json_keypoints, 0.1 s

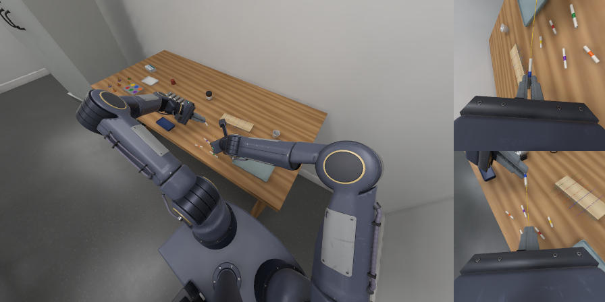R 327 378 113, 23 65 -72, 94 -34 0, 0. L 377 544 117, 61 -49 -62, -60 22 -77, 6. Camera 25 51 699, 41 37 -83, 67 -74 0
{"right": {"points": [298.4, 299.8, 199.1, 317.2, 381.4, 112.5, 336.0, 374.6, 112.5]}, "left": {"points": [304.2, 603.4, 191.4, 369.3, 546.9, 106.9, 385.3, 541.2, 127.1]}}

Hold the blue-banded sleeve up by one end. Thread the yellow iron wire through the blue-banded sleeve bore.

{"right": {"points": [300.0, 306.7, 196.8, 319.5, 389.0, 111.1, 338.3, 382.2, 111.1]}, "left": {"points": [304.2, 603.5, 191.3, 369.5, 546.9, 107.0, 385.2, 541.3, 127.0]}}
